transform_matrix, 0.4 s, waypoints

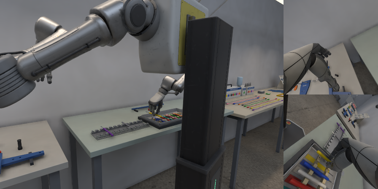R 309 -264 919, 21 -18 -96, 24 96 -13, 0, tips 16 37 134, 18 59 135, 7 48 72, -11 45 63. L 500 336 1175, 0 0 -100, -100 0 0, 104, tips 9 10 133, 25 -112 135, 6 -113 135, -11 -113 131. Base. Camera -341 658 1261, 63 -75 -18, -77 -64 2
right matrix: -0.947 0.245 0.208 0.309 0.209 0.961 -0.181 -0.264 -0.245 -0.128 -0.961 0.919; gripper: 0.000; thumb: 0.016 0.037 0.134; index: 0.018 0.059 0.135; middle: 0.007 0.048 0.072; ring: -0.011 0.045 0.063
left matrix: 0.000 -1.000 -0.001 0.500 -1.000 0.000 0.000 0.336 0.000 0.001 -1.000 1.175; gripper: 0.104; thumb: 0.009 0.010 0.133; index: 0.025 -0.112 0.135; middle: 0.006 -0.113 0.135; ring: -0.011 -0.113 0.131
base: 0.000 0.000 0.000

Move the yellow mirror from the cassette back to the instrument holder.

right matrix: -0.952 0.241 0.187 0.328 0.188 0.946 -0.264 -0.189 -0.240 -0.216 -0.946 0.914; thumb: 0.017 0.042 0.133; index: 0.018 0.054 0.133; middle: 0.007 0.048 0.071; ring: -0.010 0.045 0.064
left matrix: 0.000 -1.000 -0.001 0.501 -1.000 0.000 -0.001 0.336 0.001 0.001 -1.000 1.174
